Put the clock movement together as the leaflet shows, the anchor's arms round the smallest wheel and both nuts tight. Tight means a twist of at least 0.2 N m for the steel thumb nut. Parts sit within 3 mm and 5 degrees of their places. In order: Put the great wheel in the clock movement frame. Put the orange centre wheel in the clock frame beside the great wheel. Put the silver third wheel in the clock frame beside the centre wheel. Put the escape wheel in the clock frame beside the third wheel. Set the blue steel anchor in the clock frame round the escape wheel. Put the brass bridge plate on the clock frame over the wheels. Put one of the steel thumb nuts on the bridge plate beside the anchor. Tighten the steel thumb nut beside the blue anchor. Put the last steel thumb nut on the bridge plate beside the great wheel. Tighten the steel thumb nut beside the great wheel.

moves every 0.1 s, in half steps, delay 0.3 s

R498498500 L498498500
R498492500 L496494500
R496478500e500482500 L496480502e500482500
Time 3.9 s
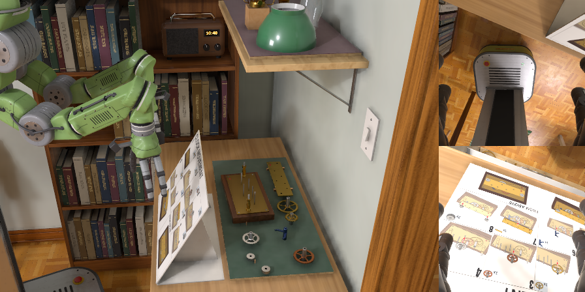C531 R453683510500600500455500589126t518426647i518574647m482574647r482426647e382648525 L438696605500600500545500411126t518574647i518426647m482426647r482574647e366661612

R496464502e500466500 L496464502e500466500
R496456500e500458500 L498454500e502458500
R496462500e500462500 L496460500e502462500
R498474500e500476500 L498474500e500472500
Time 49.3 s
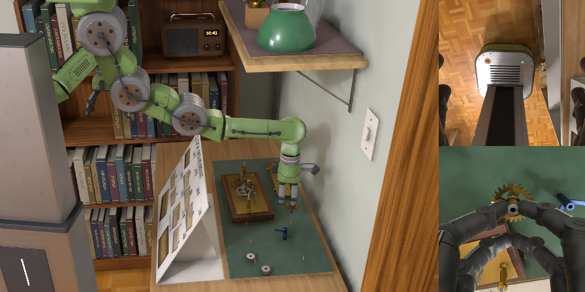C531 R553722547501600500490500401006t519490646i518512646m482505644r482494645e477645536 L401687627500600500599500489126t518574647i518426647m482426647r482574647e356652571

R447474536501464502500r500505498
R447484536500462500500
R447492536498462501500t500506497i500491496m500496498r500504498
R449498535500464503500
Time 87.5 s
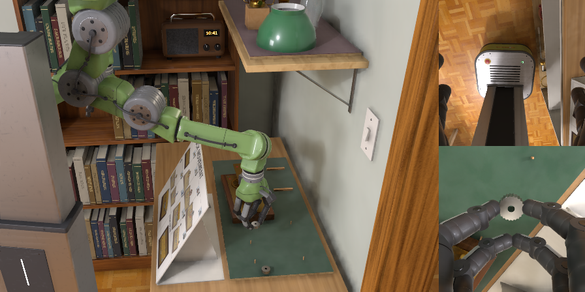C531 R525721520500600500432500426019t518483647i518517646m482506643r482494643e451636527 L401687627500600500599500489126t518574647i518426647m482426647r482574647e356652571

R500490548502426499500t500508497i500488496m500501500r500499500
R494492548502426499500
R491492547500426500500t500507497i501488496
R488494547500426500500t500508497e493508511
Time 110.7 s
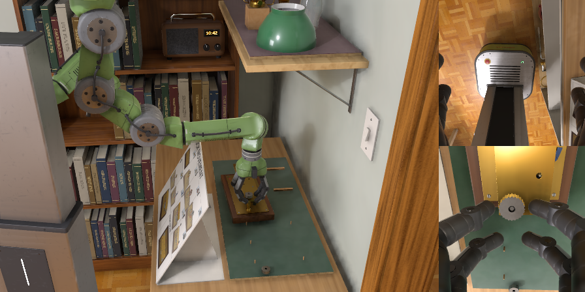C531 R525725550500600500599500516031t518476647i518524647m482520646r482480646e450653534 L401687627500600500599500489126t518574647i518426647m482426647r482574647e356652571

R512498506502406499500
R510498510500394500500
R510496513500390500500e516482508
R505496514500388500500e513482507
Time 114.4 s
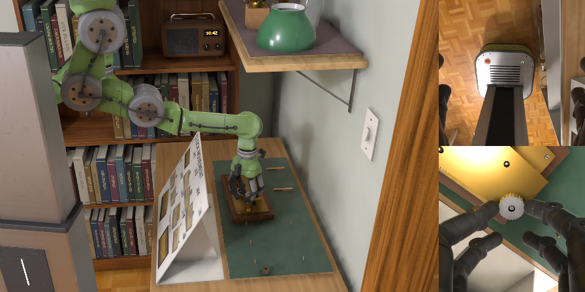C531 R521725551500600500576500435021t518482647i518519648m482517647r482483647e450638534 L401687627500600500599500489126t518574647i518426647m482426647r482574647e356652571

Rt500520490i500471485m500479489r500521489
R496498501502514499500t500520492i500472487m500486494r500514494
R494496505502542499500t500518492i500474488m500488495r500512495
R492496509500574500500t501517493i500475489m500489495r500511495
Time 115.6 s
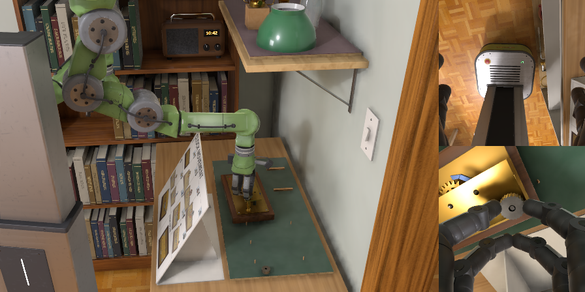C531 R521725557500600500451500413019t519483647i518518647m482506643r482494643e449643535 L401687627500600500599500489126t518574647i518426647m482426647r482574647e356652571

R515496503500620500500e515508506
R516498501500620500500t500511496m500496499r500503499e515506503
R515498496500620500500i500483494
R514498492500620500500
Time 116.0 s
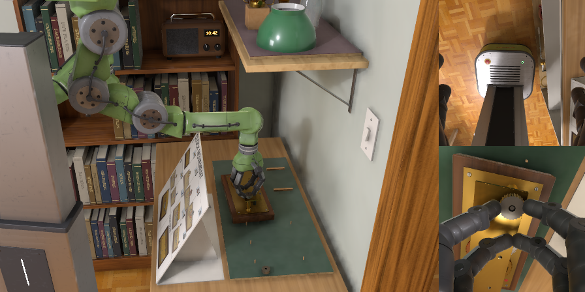C531 R524725559500600500402500482019t518483647i518518647m482506643r482494643e452645536 L401687627500600500599500489126t518574647i518426647m482426647r482574647e356653571

R513498490500620500500
R510498487500620500500m500497498
R508498484500620500500t500511496i501485495m500498499r500503499
R504498482500622500500r500502499
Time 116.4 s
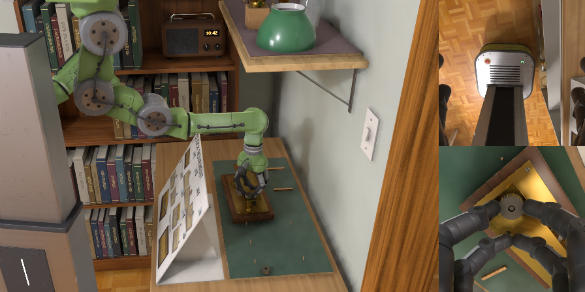C531 R528725558500600500424500565019t518483647i518518647m482506643r482494643e455647537 L401687627500600500599500489126t518574647i518426647m482426647r482574647e356653571

R500498480500620500500m500498499
R495498481500620500500i501486495e496506495
R492498481500620500500t500510496m500499499e494502495
R489498483500620500500i501486495e488506494
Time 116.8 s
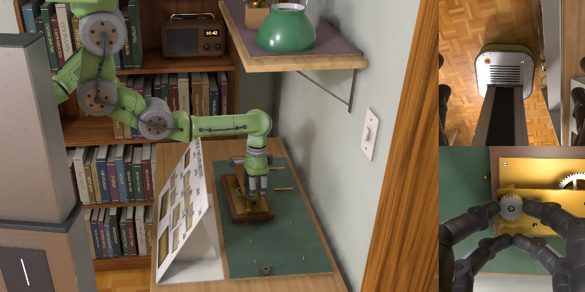C531 R529725555500600500502500600019t518483647i518518647m482507643r482493643e455649536 L401687627500600500599500489126t518574647i518426647m482426647r482574647e356653571

R485498487500620500500
R484498489500610500500
R487498493500592500500t501512496i501484494m500496499r500503499
R489498496500562500500t500506498i500492497m500498499r500502499
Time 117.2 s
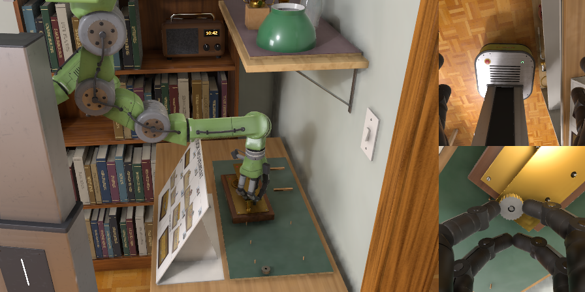C531 R527725551500600500578500562019t518483647i518518647m482507643r482494643e452651534 L401687627500600500599500489126t518574647i518426647m482426647r482574647e356653571

R493498498500528500500t499500500i500500501m500501500r500499500
Rt500499500i500501500
Rt500498500i500501500m500502500r500498500
R499498498t501498499i500502499m500503500r500497500
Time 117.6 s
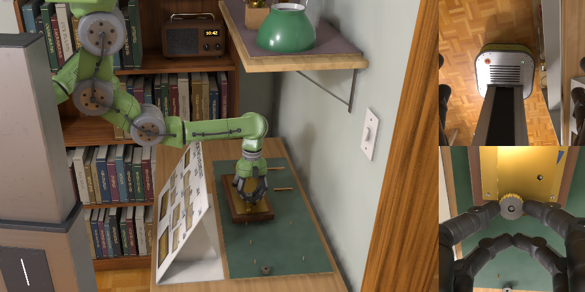C531 R525725550500600500598500519020t518482647i518518647m482507643r482493643e450653534 L401687627500600500599500489126t518574647i518426647m482426647r482574647e356653571

Rt500497499i500503499m500503500r500497500
Rt500495500i500505500m500509502r500490502
Rt500497500i500503500m500510503r500489503
Rm500510503r500489503
Rm500507502
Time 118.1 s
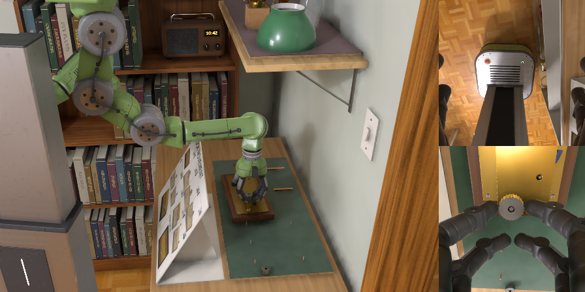C531 R525725550500600500598500519026t518479647i518521647m482511643r482490643e450653534 L401687627500600500599500489126t518574647i518426647m482426647r482574647e356653571

R500498500500484500500r500496501
R504498499500456500500
R510498503500426500500
R511498507500402500500m500501500
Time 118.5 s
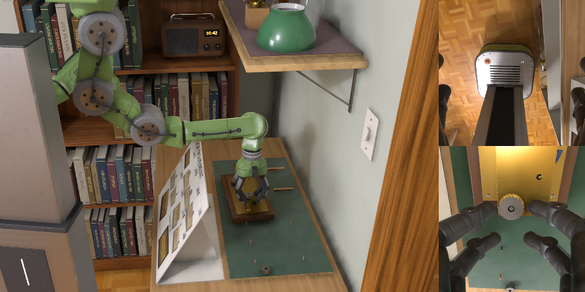C531 R525725550500600500598500521031t518477647i518523647m482521646r482479646e451653534 L401687627500600500599500489126t518574647i518426647m482426647r482574647e356653571

R511496511500388500500
R508496514502382499500
R505496516502380499500
R502496516500380500500e511484507
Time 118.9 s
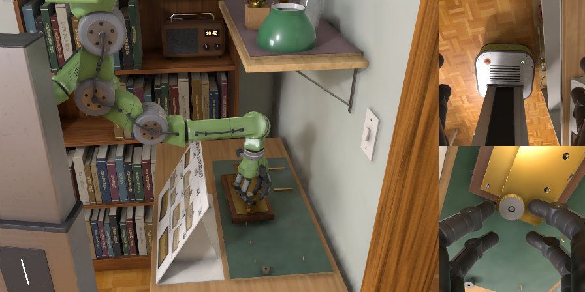C531 R528725552500600500570500572031t518477647i518523647m482523647r482478647e454651535 L401687627500600500599500489126t518574647i518426647m482426647r482574647e356653571

R498496517500382500500e508484507
R494498515500382500500e502486506
R490498513500382500500e498488504
R487496513502382499500e494488502
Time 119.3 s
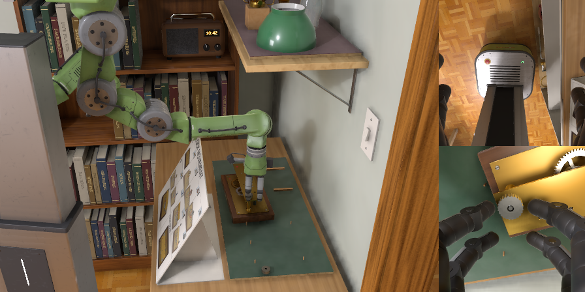C531 R529725555500600500490500599031t518477647i518523647m482523647r482478647e455648536 L401687627500600500599500489126t518574647i518426647m482426647r482574647e356652571

R482498509502382499500
R481498505500380500500
R480496503500382500500
R482496499500382500500
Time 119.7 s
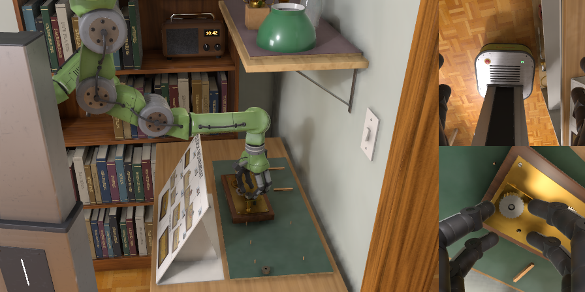C531 R527725559500600500417500556031t518477647i518523647m482523647r482478647e454646537 L401687627500600500599500489126t518574647i518426647m482426647r482574647e356652571

R481498495500382500500
R483498491500380500500e486484495
R483498488500380500500e488482494
R485498484500382500500
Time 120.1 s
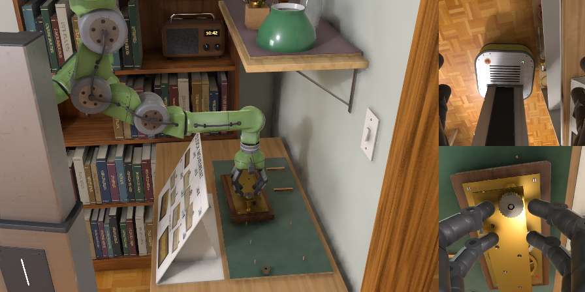C531 R523724559500600500404500473031t518476647i518523647m482523647r482478647e451644536 L401687627500600500599500489126t518574647i518426647m482426647r482574647e356652571

R489498483502382499500
R492496481500382500500
R498496478500382500500
R502498480500382500500
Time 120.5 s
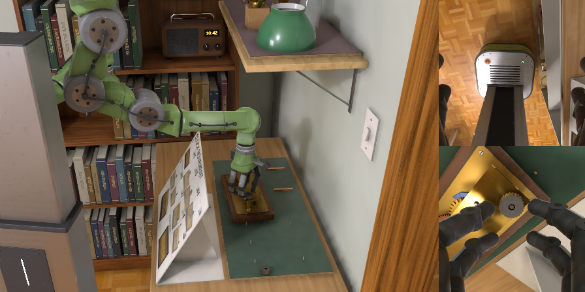C531 R520724557500600500459500409031t518476647i518523647m482523647r482478647e449641535 L401687627500600500599500489126t518574647i518426647m482426647r482574647e356652571

R505498484500392500500
R505498486500410500500e510484500
R503496490500438500500
R499498496500472500500
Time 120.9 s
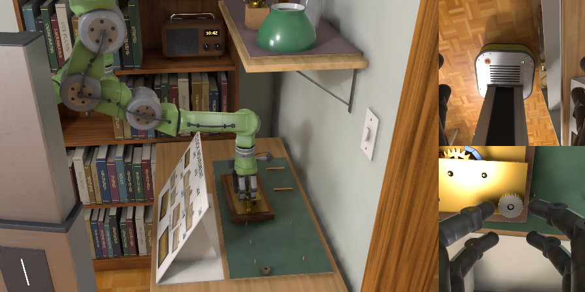C531 R521724553500600500543500410031t518476647i518523647m482523647r482478647e449639534 L401687627500600500599500489126t518574647i518426647m482426647r482574647e356652571

R499498498
hold
hold
Rt501506500i500493499m500495500r500506500
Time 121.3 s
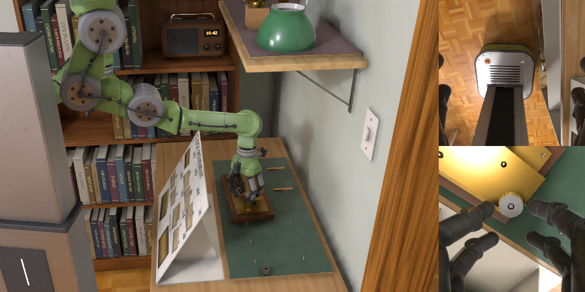C531 R521724551500600500573500431031t518477647i518523647m482523647r482478647e450638534 L401687627500600500599500489126t518574647i518426647m482426647r482574647e356652571

Rt501511500i500488499m500489500r500511500
Rt500512500i500488500m500488500r500511500
Rt500505498i500491497m500491497r500509497
Rt500504497
Rt500509497i500487495m500493497r500508497
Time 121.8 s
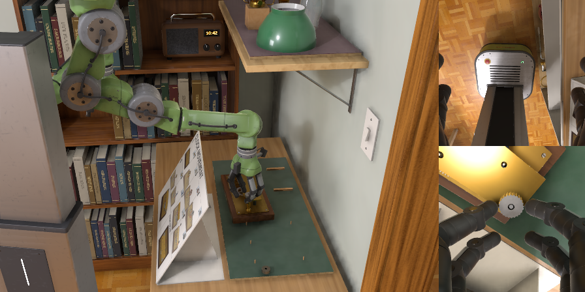C531 R522724551500600500572500431019t519483647i518517647m482517647r482484647e450638534 L401687627500600500599500489126t518574647i518426647m482426647r482574647e356652571

R494506499500516500500t500508498
R492512503500544500500t500507499i500489497m500494499r500507499
R489518509500574500500t500507498i500488496m500494498r500506498
R490518513500602503500t500508497i500486495m500493497r500507497
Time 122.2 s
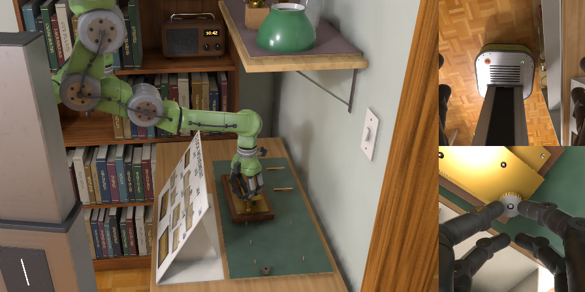C531 R522723551500600500572500430009t518488645i518513646m482508644r482493644e450638534 L401687627500600500599500489126t518574647i518426647m482426647r482574647e356652571

R492518516500616503500t501509497i500485494m500492496r500508496
R496518518500622503500i500484494m500491496r500509496
R501518517500622503500t501510496i500482493m500490495r500510495
R505516516501622504500t501511495i500481492m500489495r500511494
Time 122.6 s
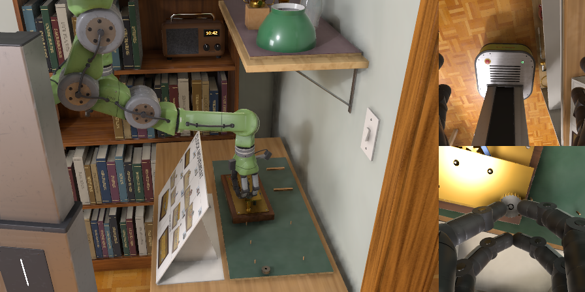C531 R520723554501600500520500402009t518488645i518513646m482507644r482495644e448640534 L400687627500600500599500489126t518574647i518426647m482426647r482574647e356652571

R508516514502622503500t501512495i500479491m500488494r500512494
R511516511502622503500i500478491m500487494r500513494e518508507
R515516509502620503500t500513494i500477490m500485493r500514493
R516516505502620503500t500514494i500476489m500484492r500515492
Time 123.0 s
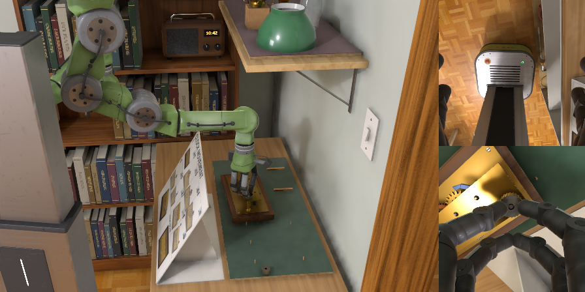C531 R521723557501600500437500423009t518489645i518513646m482506644r482495644e449643535 L400687627500600500599500489126t518574647i518426647m482426647r482574647e356652571

R518516501501622502500t500515493i500474488m500483491r500516491
R518516497503622500500
R517516492503622500500
R514516489503620500500
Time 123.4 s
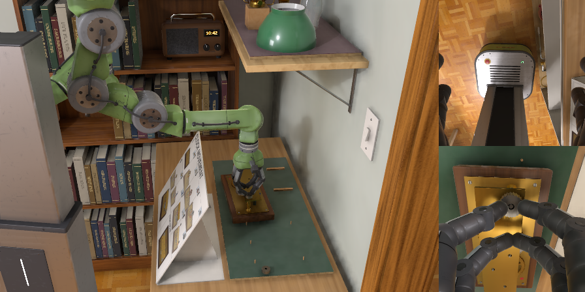C531 R524723559500600499400500500009t518489645i518514646m482506644r482495644e454645537 L400687627500600500599500489126t518574647i518426647m482426647r482574647e356652571

R512516486502620499500i500475489m500484492
R509516483502622499500
R507516482502612499500
R502516483502592499500
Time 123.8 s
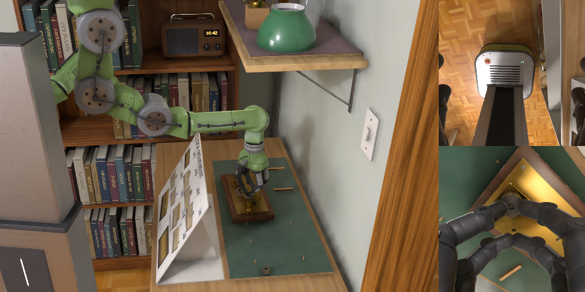C531 R528723558500600499436500577008t518489645i518513646m482506644r482495644e456647537 L400687627500600500599500489126t518574647i518426647m482426647r482574647e356652571

R499516486500576500500e496504495
R499516486500566500500
R497516487499562498500t501514493i500476489m500485492r500515492
R496516488499562498500
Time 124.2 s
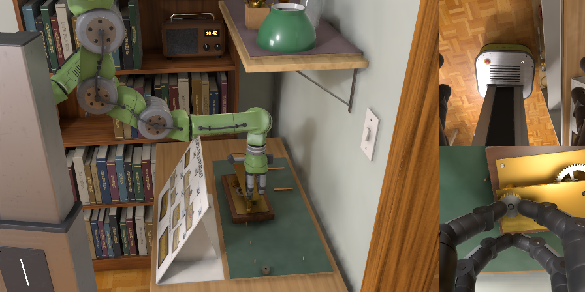C531 R529723555500600500506500600008t518489645i518513646m482506644r482495644e456649536 L400687627500600500599500489126t518574647i518426647m482426647r482574647e356652571

R495516486499562498500
R493516488499562498500
R491516489499562498500t500517493i500475488m500483491r500517491
R490516487500562500500t500517492i500474487m500482490r500518490
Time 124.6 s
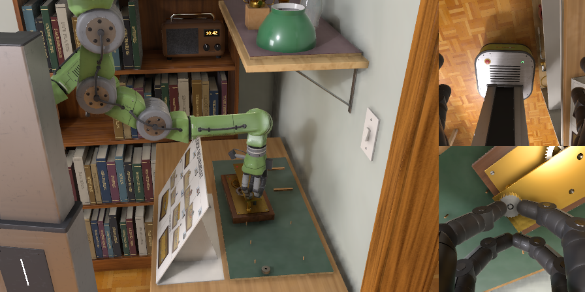C531 R529724553499600500549500587008t518488645i518512646m482506644r482495644e455650535 L400687627500600500599500489126t518574647i518426647m482426647r482574647e356652571

R489516489500562500500
R490516490497562500500
R488516491497556500500
R491516492497544500500
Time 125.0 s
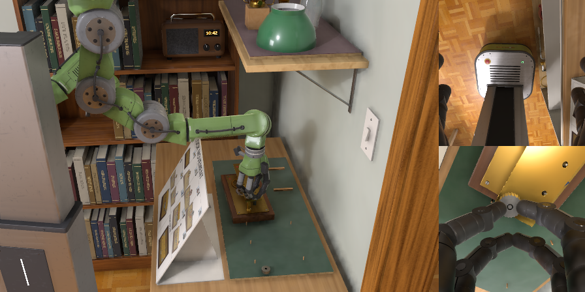C531 R527724551500600501582500557008t517488645i518512646m482506644r482495644e453651534 L401687627500600500599500489126t518574647i518426647m482426647r482574647e356652571

R492516493498530501500
hold
R495516494
hold
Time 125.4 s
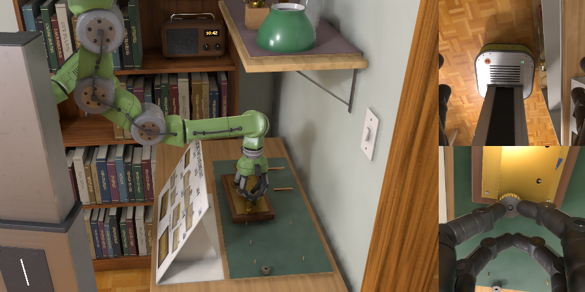C531 R526724551500600501596500526009t516488645i518512646m482506644r482495644e451652534 L400687627500600500599500489126t518574647i518426647m482426647r482574647e356652571

hold
R495512494t502516494i500477489m500485492r500515492
R495508494t501507497i500488494m500496497r500504497
R495502494t501497500i500501499m500508502r500491502
R495494494t501493501i500506501m500513503r500486503
R498482494t502492501i500507501
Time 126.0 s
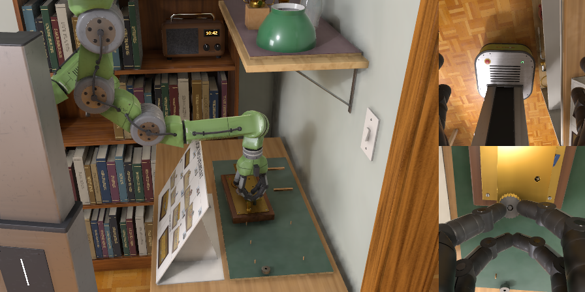C531 R526723551500600501597500524009t516488646i518513646m482506644r482495644e451652534 L401687627500600500599500489126t518574647i518426647m482426647r482574647e356652571

R498472494499500498500t502495501m500507502r500493502
R500468490499486498500t501494500i500507500m500508500r500492500
R505468481500466500500t500494500i500506500m500507500r500493500
R514476466500438500500t500495500i500505500e514478495
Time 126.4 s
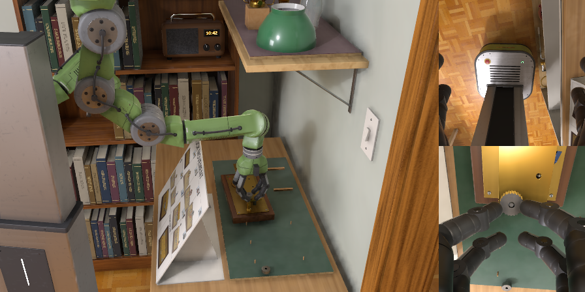C531 R526721550500600501597500523020t518481646i518518647m482517646r482483646e450652534 L401687627500600500599500489126t518574647i518426647m482426647r482574647e356652571

R518486455500416500500
R519492450500406500500r500498500
R519496450500404500500r500499500
R515498451499402498500
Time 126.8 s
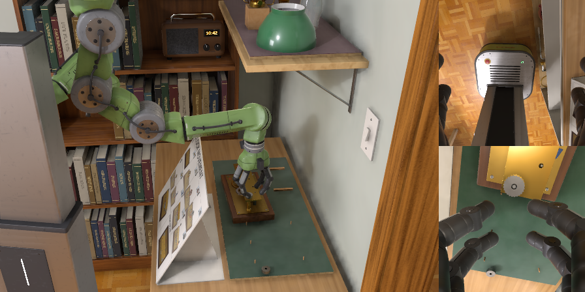C531 R528716545500600500585500553033t518475646i518524647m482524646r482476647e452648532 L401687627500600500599500489126t518574647i518426647m482426647r482574647e356652571

R512500453499402498500
R508502455499402498500
R506502455499402498500e513482490
R503504455500402500500
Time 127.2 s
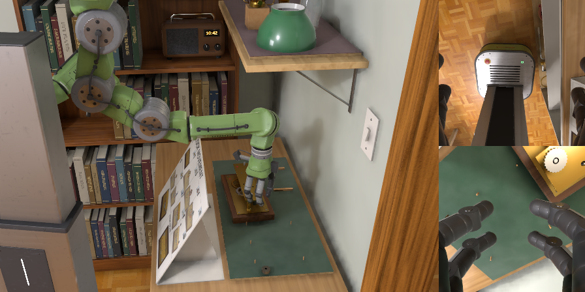C531 R532716535500600501529499596034t518475646i518525647m482525646r482475647e455646530 L401687627500600500599500489126t518574647i518426647m482426647r482574647e356652571

R502504453500402500500
R500502452499402498500
R498502451499402498500
R494502449499402498500
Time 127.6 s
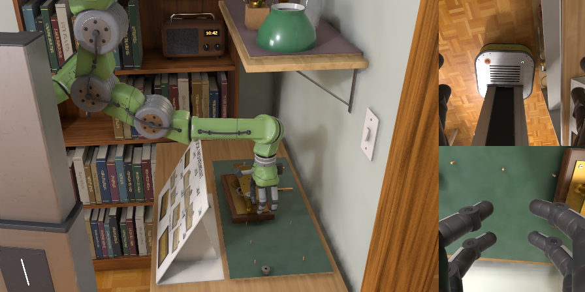C531 R534716526500600501459499591034t518475646i518525647m482525646r482475647e457643528 L401687627500600500599500489126t518574647i518426647m482426647r482574647e356652571

R494502446499402498500
R491504443499402498500
R492506441499402498500
R492514441500402500500e512486480
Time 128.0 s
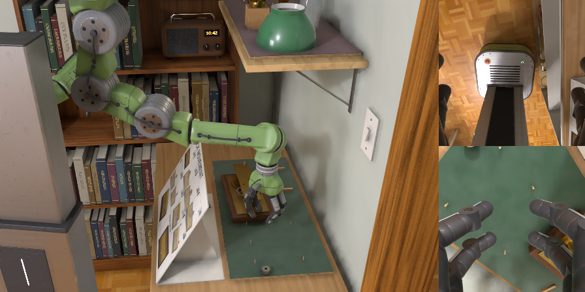C531 R533717515500600501409500541034t518475646i518525647m482525646r482475647e458641525 L401687627500600500599500489126t518574647i518426647m482426647r482574647e356652571

R493524439500404500500e517490479
R494542446499420498500e517502479
R495558458499440498500e518512484
R496568475499466498500e520516487
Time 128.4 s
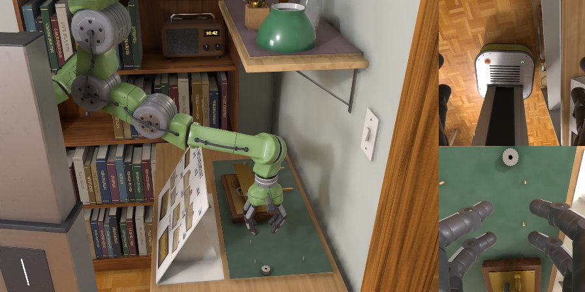C531 R532720503500600501404500471034t518475646i518525647m482525646r482475647e460639520 L401687627500600500599500489126t518574647i518426647m482426647r482574647e356652571

R497568490499488498500
R497556500499498498500
R498538501
R498520501
